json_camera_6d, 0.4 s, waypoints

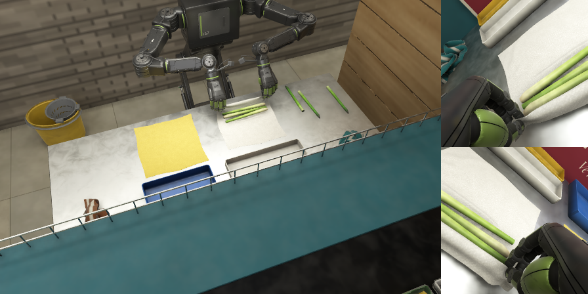R 0 -193 1795, 2 62 78, 33 73 -59, 0, tips 15 45 122, 21 57 125, 4 55 124, -13 52 122, -28 54 109. L 213 -254 1834, 3 63 77, -34 -72 60, 0, tips 16 -45 122, 20 -58 126, 4 -53 124, -12 -51 122, -27 -52 109. Base. Camera 2164, -2 -64 -77
{"right": {"position": [0.000, -0.193, 1.795], "rotation": [0.942, -0.273, 0.194, 0.334, 0.733, -0.593], "gripper": 0.000, "thumb": [0.015, 0.045, 0.122], "index": [0.021, 0.057, 0.125], "middle": [0.004, 0.055, 0.124], "ring": [-0.013, 0.052, 0.122], "little": [-0.028, 0.054, 0.109]}, "left": {"position": [0.213, -0.254, 1.834], "rotation": [-0.940, 0.278, -0.196, -0.339, -0.721, 0.604], "gripper": 0.000, "thumb": [0.016, -0.045, 0.122], "index": [0.020, -0.058, 0.126], "middle": [0.004, -0.053, 0.124], "ring": [-0.012, -0.051, 0.122], "little": [-0.027, -0.052, 0.109]}, "base": [0.000, 0.000, 0.000]}

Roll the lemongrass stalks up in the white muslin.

{"right": {"position": [0.003, -0.194, 1.780], "rotation": [0.942, -0.273, 0.194, 0.334, 0.732, -0.593], "gripper": 0.000, "thumb": [0.018, 0.064, 0.112], "index": [0.020, 0.042, 0.119], "middle": [0.004, 0.050, 0.122], "ring": [-0.013, 0.052, 0.122], "little": [-0.027, 0.054, 0.109]}, "left": {"position": [0.214, -0.256, 1.819], "rotation": [-0.941, 0.274, -0.200, -0.339, -0.724, 0.600], "gripper": 0.000, "thumb": [0.018, -0.066, 0.112], "index": [0.020, -0.041, 0.119], "middle": [0.005, -0.048, 0.122], "ring": [-0.012, -0.051, 0.122], "little": [-0.027, -0.052, 0.109]}, "base": [0.000, 0.000, 0.000]}
